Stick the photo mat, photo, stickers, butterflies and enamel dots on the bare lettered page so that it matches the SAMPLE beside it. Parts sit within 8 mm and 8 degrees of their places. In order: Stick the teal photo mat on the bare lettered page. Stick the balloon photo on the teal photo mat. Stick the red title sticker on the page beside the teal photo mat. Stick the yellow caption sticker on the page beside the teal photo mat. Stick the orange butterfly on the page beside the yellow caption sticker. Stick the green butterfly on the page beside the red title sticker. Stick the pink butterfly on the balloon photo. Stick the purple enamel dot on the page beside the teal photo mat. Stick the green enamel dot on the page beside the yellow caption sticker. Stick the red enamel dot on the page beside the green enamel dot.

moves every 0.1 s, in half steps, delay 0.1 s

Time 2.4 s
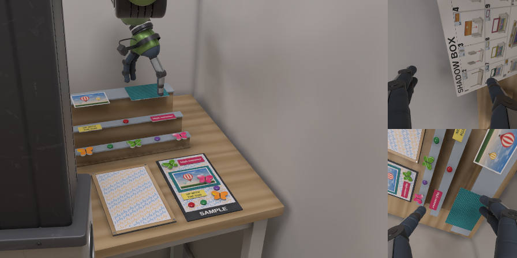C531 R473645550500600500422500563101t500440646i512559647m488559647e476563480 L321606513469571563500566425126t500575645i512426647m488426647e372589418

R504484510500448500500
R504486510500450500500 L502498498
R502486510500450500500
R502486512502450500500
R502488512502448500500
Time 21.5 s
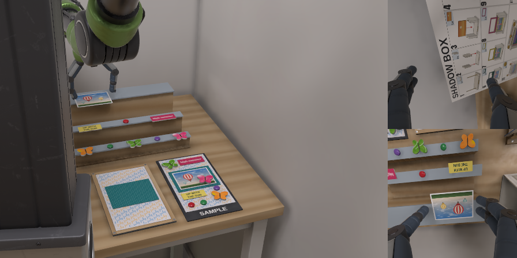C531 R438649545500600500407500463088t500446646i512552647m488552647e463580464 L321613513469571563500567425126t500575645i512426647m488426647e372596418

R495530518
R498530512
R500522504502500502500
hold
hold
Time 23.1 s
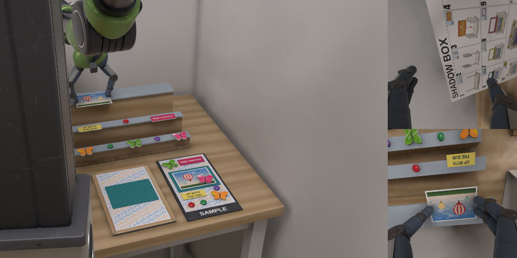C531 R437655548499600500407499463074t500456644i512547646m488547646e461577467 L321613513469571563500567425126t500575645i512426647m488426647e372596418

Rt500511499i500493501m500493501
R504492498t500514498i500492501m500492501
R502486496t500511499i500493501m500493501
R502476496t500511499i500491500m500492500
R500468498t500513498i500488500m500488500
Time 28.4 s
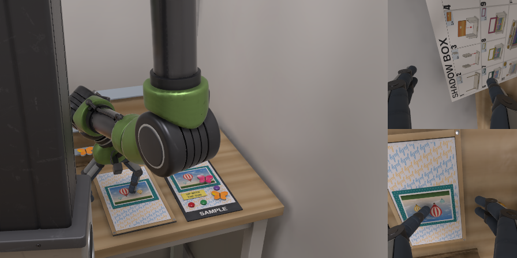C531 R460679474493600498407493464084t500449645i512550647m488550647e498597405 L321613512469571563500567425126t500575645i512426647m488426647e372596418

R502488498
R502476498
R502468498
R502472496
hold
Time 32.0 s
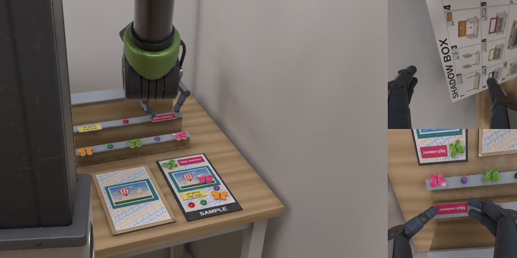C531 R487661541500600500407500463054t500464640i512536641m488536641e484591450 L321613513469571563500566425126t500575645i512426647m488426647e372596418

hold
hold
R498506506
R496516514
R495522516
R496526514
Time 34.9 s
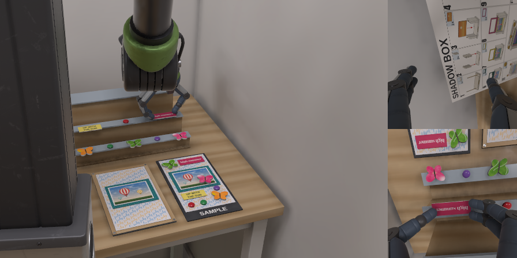C531 R486665544500600500407500463054t500465634i512536636m488536635e483589454 L321613513469571563500566425126t500575645i512426647m488426647e372596418

R500486498
hold
hold
hold
hold
R493498478
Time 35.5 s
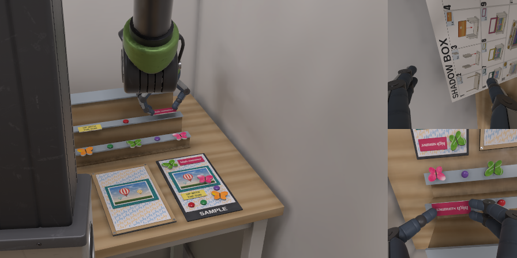C531 R486662544500600500407500463054t500465634i512536636m488536635e483589453 L321613513469571563500566425126t500575645i512426647m488426647e372596418

R485500456
R472504425
R463510401
R456518383
R452526376
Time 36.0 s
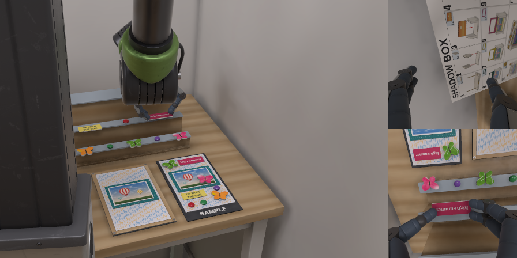C531 R483662536500600500407500463054t500465634i512536636m488536635e483593445 L321613513469571563500566425126t500575645i512426647m488426647e372596418

R452534374
R452542376
R454552379
R456560385
R463566403
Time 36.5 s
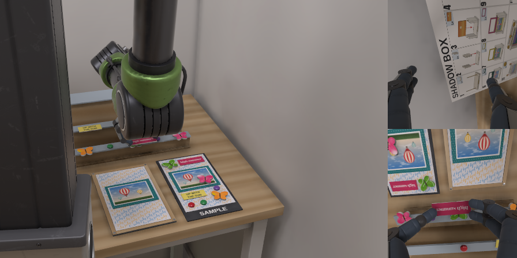C531 R473669512500600500407500463054t500465634i512536636m488536635e486597425 L321613513469571563500567425126t500575645i512426647m488426647e372596418

R472568425
R482560453
R491548476
R498530490
hold
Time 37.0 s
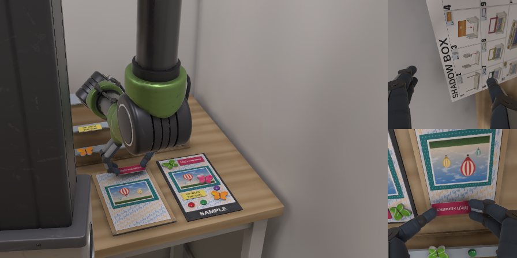C531 R468681498500600500407500463054t500465634i512536636m488536635e488598418 L321613513469571563500567425126t500575645i512426647m488426647e372596418

hold
hold
hold
R502498498t500503499i500497499m500497499
Rt500500501i500499500m500499500
R502494498t500498502i500502502m500502502
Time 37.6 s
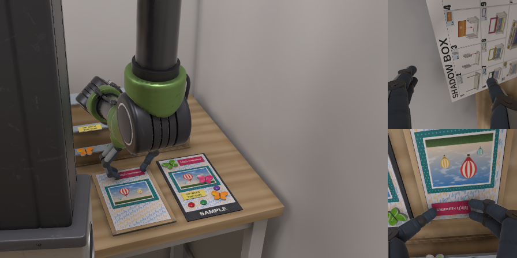C531 R468683498500600500407500463054t500464634i512536636m488536635e487598419 L321613513469571563500567425126t500575645i512426647m488426647e372596418

R502492498t500497505i500503505m500503505
R500480498t500496505i500504505m500504505
R498470498t500497504
R484472493498500506500t500498502m500501502
R469480485496500510500
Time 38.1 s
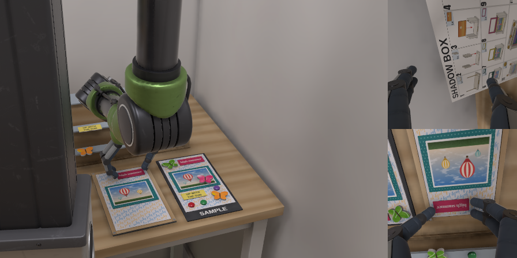C531 R468680498500600500407500463063t500460640i512540641m488540641e488598418 L321613513469571563500567425126t500575645i512426647m488426647e372596418

R457490479496500514500t500499500
R453496478494500514500
R463504481
R478512489
R490518494
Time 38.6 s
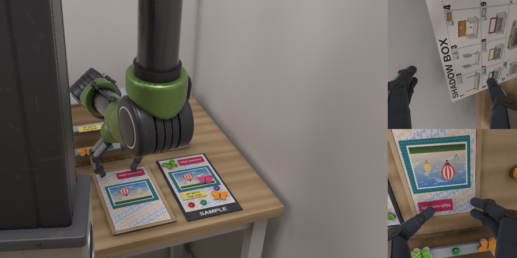C531 R460679495493600497407492463064t500459640i512540641m488540641e488598417 L321613513469571563500567425126t500575645i512426647m488426647e372596418

R498518498
R502514498
R502508498
hold
R502504498t500499501
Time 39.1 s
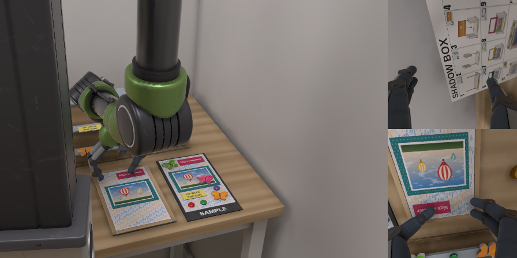C531 R459681494493600497407492463063t500459639i512540641m488540641e488598418 L321613512469571563500567425126t500575645i512426647m488426647e372596418

R502496498
R502486498
R502476498t500499501
R502468498
R502472498
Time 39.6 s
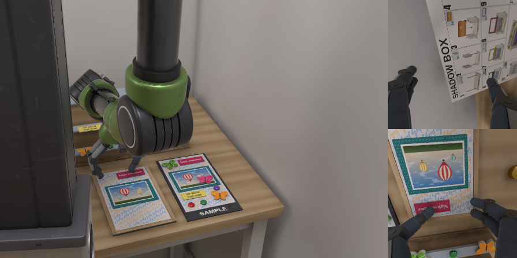C531 R459679494492600497407492463065t500458640i512540641m488540641e488598417 L321613513469571563500566425126t500575645i512426647m488426647e372596418

R500482498
hold
hold
hold
R490484512t500504494i500496494m500496494
R479468527502500498500t500503500i500498500m500498500
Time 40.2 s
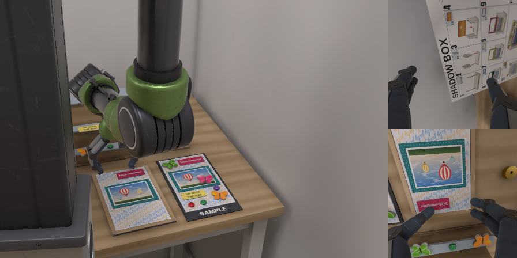C531 R459676494492600497407491463065t500458641i512540641m488540641e489598417 L321613513469571563500566425126t500575645i512426647m488426647e372596418

R460446553504500496500t500506499i500496499m500496499
R444434574504500494500t500501500i500499500m500500499
R431430590504500492500t500503498i500497498m500497498
R423432599504500490500t500505497i500496498m500496498
R425446597504500490500t500500496i500500497m500499497
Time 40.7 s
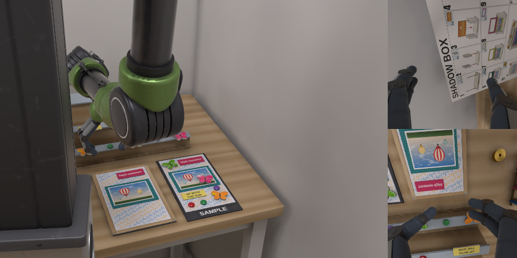C531 R452667504495600499407494463055t500463638i512535638m488536638e483597426 L321613513469571563500567425126t500575645i512426647m488426647e372596418

R433462590t500499500i500501500m500500499
R450486570502500496500t500497499i500503500m500503500
R470504549t500499499i500501499m500501499
R487512526
hold
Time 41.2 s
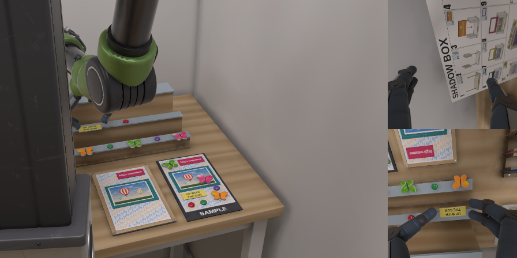C531 R440661521500600500407500463055t500464635i512536637m488536637e471592443 L321613513469571563500566425126t500575645i512426647m488426647e372596418

hold
hold
hold
R500508506
R498516514
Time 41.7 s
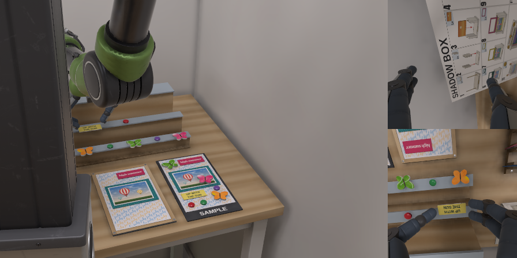C531 R439662522499600500407500463054t500464634i512535635m488535635e470591444 L321613513469571563500567425126t500575645i512426647m488426647e372596418

R497524518
R496526514
R498524508
R500522502
R502514500
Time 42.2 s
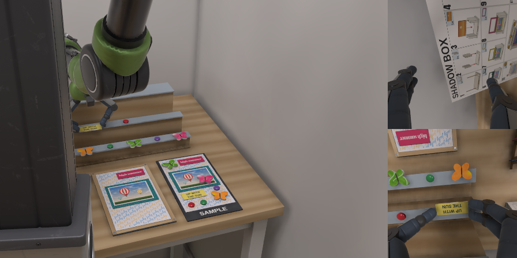C531 R438667525500600500407500463054t500464634i512535635m488535635e468589448 L321613513469571563500566425126t500575645i512426647m488426647e372596418

Rt500499500
hold
Rt500499501
Rm500501501
hold
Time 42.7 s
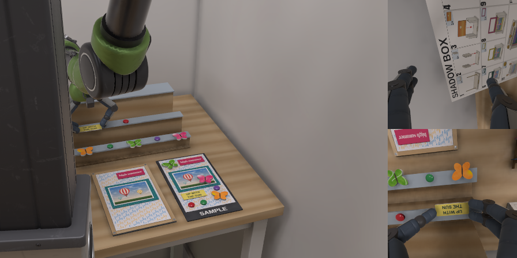C531 R438667525500600501407500463054t500464633i512535635m488535635e468589449 L321613512469571563500567425126t500575645i512426647m488426647e372596418

Rt500504496i500496495m500496496
R502510498t500505496i500495495m500495496
R500512498
Rt500500501i500499500m500499500
R502506498500500500500t500501501i500498501m500498501
Rt500504500i500497501m500497501
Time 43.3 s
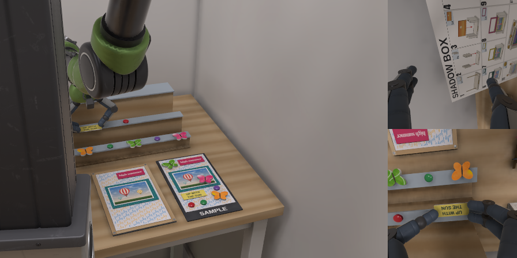C531 R438668525500600500407500463047t500468630i512533631m488533631e467589449 L321613513469571563500567425126t500575645i512426647m488426647e372596418

Rt500505499i500496500m500496500
hold
Rt500506497i500494497m500494497
hold
R504504498
R504496498
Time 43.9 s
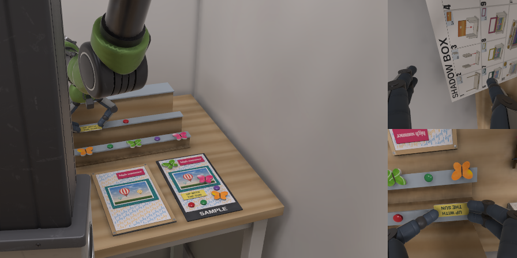C531 R438668525500600500407500463047t500469629i512532631m488532631e467589449 L321613513469571563500567425126t500575645i512426647m488426647e372596418

R504488498
R504476498
R502466498
R502468496
R502476498
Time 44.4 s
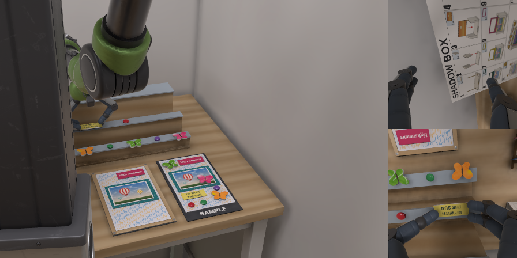C531 R438666525500600500407500463047t500468629i512532631m488532631e468589448 L321613513469571563500566425126t500575645i512426647m488426647e372596418

R502486498
hold
hold
hold
hold
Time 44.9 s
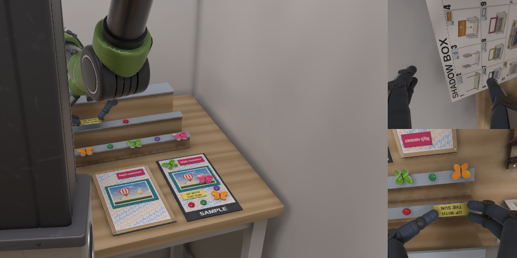C531 R438663525500600500407500463047t500468629i512532631m488532631e468590447 L321613513469571563500566425126t500575645i512426647m488426647e372596418

hold
hold
hold
R502498498
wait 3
R513500476
R524502451
R541508417
R554514392
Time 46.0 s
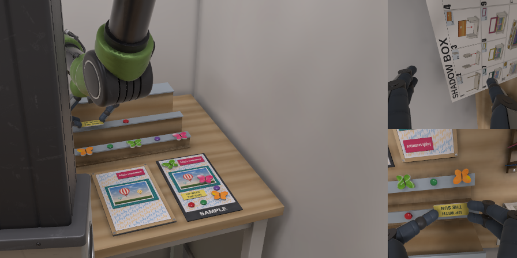C531 R440663522500600500407500463047t500468629i512532631m488532631e470591445 L321613513469571563500566425126t500575645i512426647m488426647e372596418

R564522374
R568530366
R568534364
R568538364
R568540366
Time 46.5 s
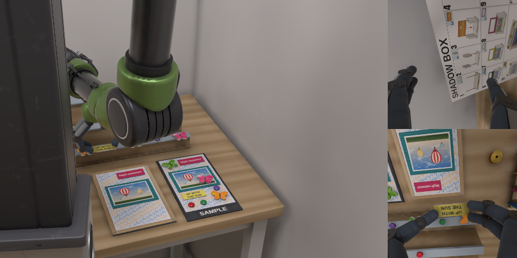C531 R452668498500600501407500463047t500468629i512532631m488532631e483597424 L321613513469571563500567425126t500575645i512426647m488426647e372596418

R568540366
R568540366
R568540366
R560542380
R551546398
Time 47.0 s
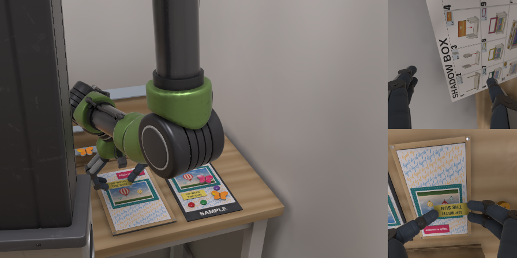C531 R465676473500600501407500463047t500468629i512532631m488532631e499596403 L321613513469571563500567425126t500575645i512426647m488426647e372596418

R534546433
R519544463
R508530486
hold
hold
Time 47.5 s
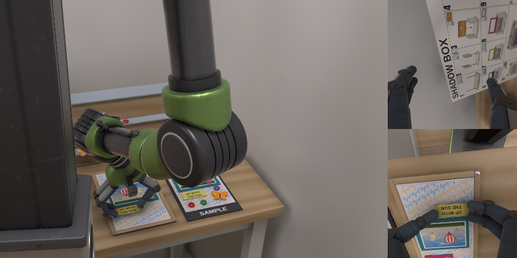C531 R470684462500600500407500463047t500468629i512532631m488532631e506594396 L321613513469571563500566425126t500575645i512426647m488426647e372596419

hold
hold
Rt500503499i500497499m500497499
Rt500499500i500499500m500499500
R500496498t500498501i500502502m500502502
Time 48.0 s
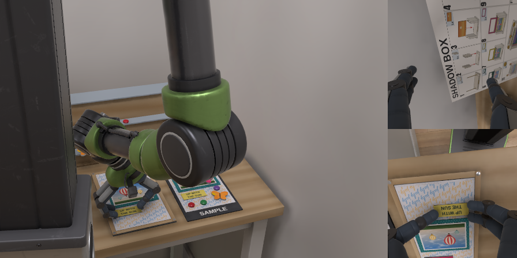C531 R470684462500600500407500463047t500468629i512532631m488532631e506594396 L321613513469571563500567425126t500575645i512426647m488426647e372596418

R500492498t500497503i500503504m500503504
R500480498t500496505i500504505m500504505
R500472498
R488474492498498504500t500498503
R474482487496498508500
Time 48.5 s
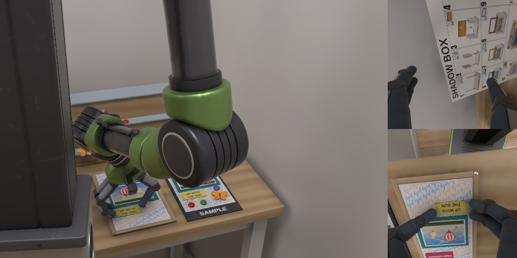C531 R470682462500600500407500463055t500464634i512536635m488536636e507594395 L321613513469571563500567425126t500575645i512426647m488426647e372596418

R459492481494500512500
R455498479494500514500
R465506483
R480512489498500508500
R492518494
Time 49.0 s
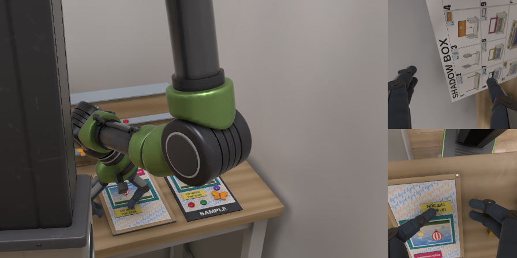C531 R463681459493600497408493463056t500463634i512536636m488536636e508594396 L321613513469571563500566425126t500575645i512426647m488426647e372596418

R498518498
R500514498
Rt500499501
hold
R500508498
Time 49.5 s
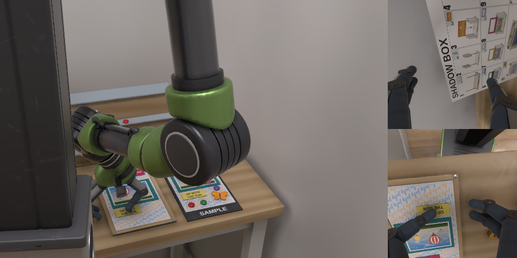C531 R463682459493600498407492463055t500464634i512536636m488536636e508594397 L321613512469571563500567425126t500575645i512426647m488426647e372596418

R500498498
R500488498t500498502
R502478498t500498502
R502470498t500499502
R502472498t500501500
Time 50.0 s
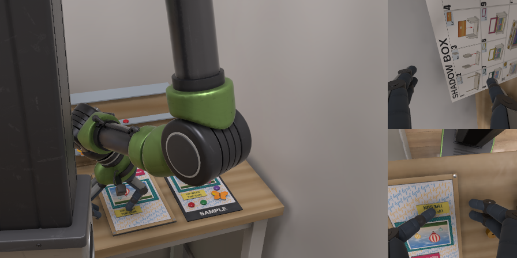C531 R463681459492600497408492463057t500462635i512536636m488536636e508594397 L321613513469571563500566425126t500575645i512426647m488426647e372596419

hold
Rt500501499
hold
hold
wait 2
R491494520500496498500t500505495i500495495m500495495
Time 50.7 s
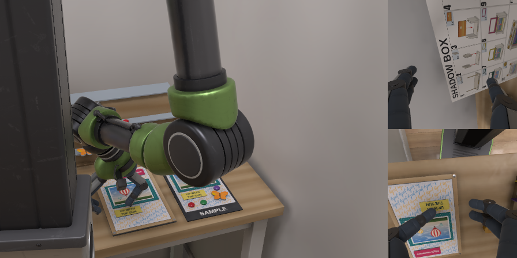C531 R463678459492600497408491463056t500463635i512536636m488536636e509593395 L321613513469571563500566425126t500575645i512426647m488426647e372596419

R479488545500494498500
R461480581502488496500i500495495m500495495
R448474608504486494500t500504498i500496498m500496498
R440468626504482494500t500501499i500499499m500499499
R436466632504482494500t500501499i500498500m500498500
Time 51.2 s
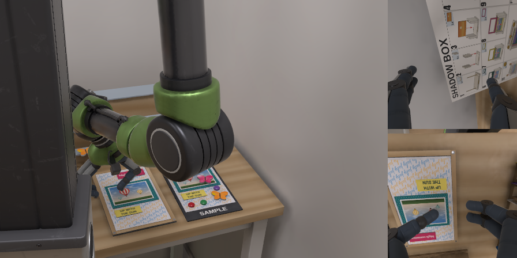C531 R457675471494600497410493457044t500469630i512530630m488530630e502596401 L321613513469571563500567425126t500575645i512426647m488426647e372596419

R436464636504480494500t500502499
R436466634506480494500t500505498i500497499m500497499
R438472630506482494500t500501500i500499500m500499500
R444480616504484494500
R457498589i500501501
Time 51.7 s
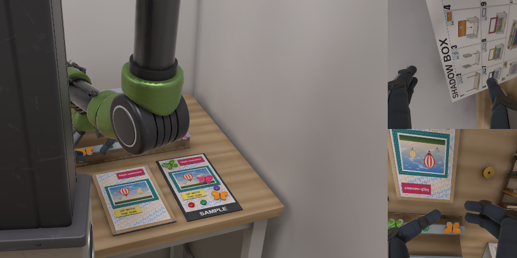C531 R445669496498600499416498446039t500472629i512528630m488528630e486598419 L321613513469571563500566425126t500575645i512426647m488426647e372596418

R470512559502494498500
R485516531
hold
hold
hold
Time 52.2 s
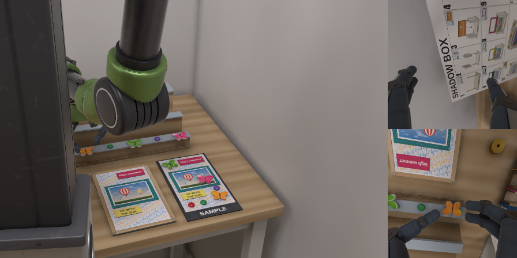C531 R440671506500600500418500443040t500471629i512529631m488528630e478596430 L321613513469571563500566425126t500575645i512426647m488426647e372596418

hold
hold
R498512504
R494522510
R492528514
R492526514
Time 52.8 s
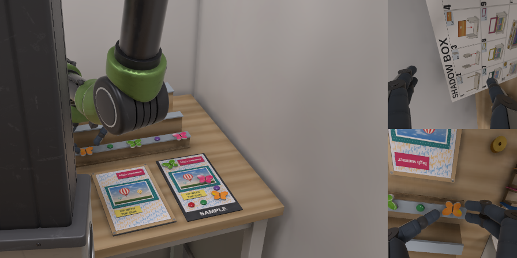C531 R439672507500600500418500443040t500471629i512529631m488528630e477596431 L321613513469571563500567425126t500575645i512426647m488426647e372596418

R494520510
R498512504
hold
R502502498
hold
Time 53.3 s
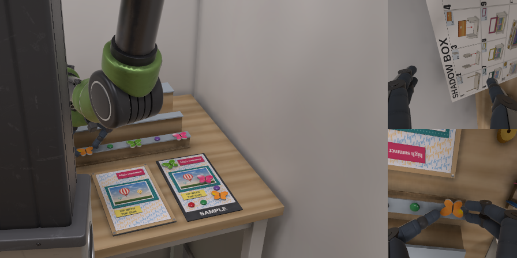C531 R438676509500600500418500443040t500471629i512529631m488528630e475595434 L321613513469571563500567425126t500575645i512426647m488426647e372596418

Rt500499501
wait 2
Rt500507501i500491500m500492500
R500504496t500511501i500488500m500488501
Rt500512500i500488500m500488500
Rt500499500i500500499m500500499
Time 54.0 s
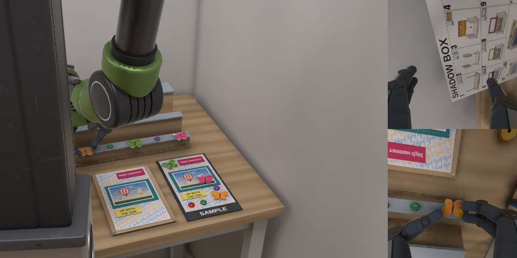C531 R438676509500600500418500443029t500476630i512522631m488523631e475595434 L321613513469571563500567425126t500575645i512426647m488426647e372596418

Rt500500498i500500498m500500498
Rt500501498i500500498m500500498
Rt500503499i500498499m500497499
hold
R502496496
R504488496t500503500i500497500
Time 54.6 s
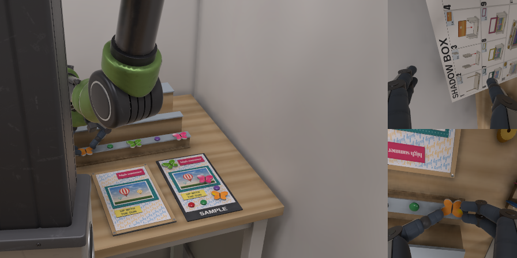C531 R438676509500600500418500443028t500477628i512522630m488522630e475595434 L321613513469571563500567425126t500575645i512426647m488426647e372596418

R504476498t500504500
R502468498
R502468498
R500476498t500504498m500496498
hold
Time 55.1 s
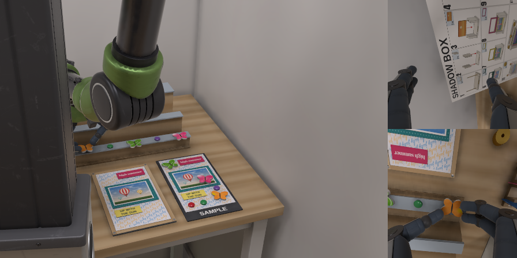C531 R438672509500600500418500443028t500477629i512521631m488522631e476595433 L321613513469571563500566425126t500575645i512426647m488426647e372596418

hold
hold
hold
R517498483500504500500
R537498467500506500500
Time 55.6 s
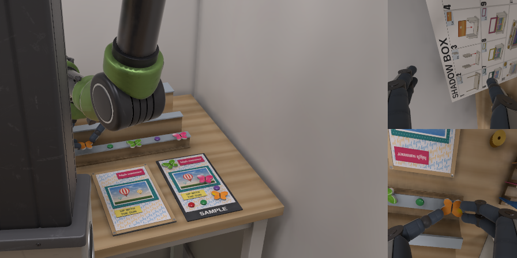C531 R438671509500600500418500443028t500477629i512521631m488522630e476595433 L321613513469571563500566425126t500575645i512426647m488426647e372596418

R562502440500512500500
R583506421500516500500
R597510407500520500500
R603514403500520500500
R605518401500522500500
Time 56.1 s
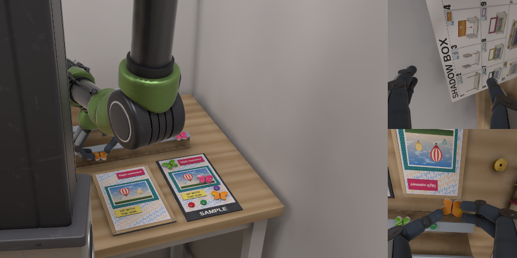C531 R451672497499600500413500451028t500477629i512521631m488522630e484597422 L321613513469571563500567425126t500575645i512426647m488426647e372596418

R605520401500520500500
R605522399500522498500
R605522399500520498500
R605522399500522498500
R601522401500520500500
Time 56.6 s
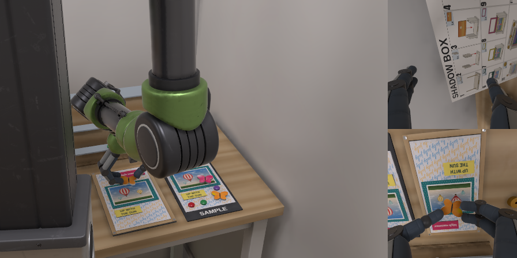C531 R471676478500600500407500463028t500477629i512521631m488522630e497597403 L321613513469571563500567425126t500575645i512426647m488426647e372596418

R589528413500518500500
R572536430500514500500
R547538454
R525538475
R510526490
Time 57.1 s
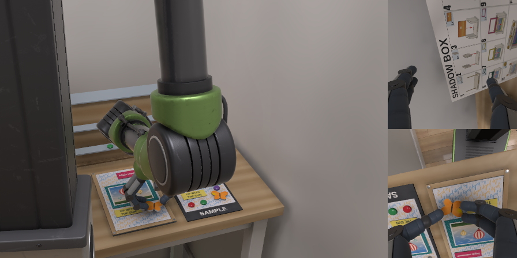C531 R486682464499600500404500473028t500477629i512521631m488522630e502593387 L321613513469571563500567425126t500575645i512426647m488426647e372596419

hold
hold
hold
hold
hold
hold
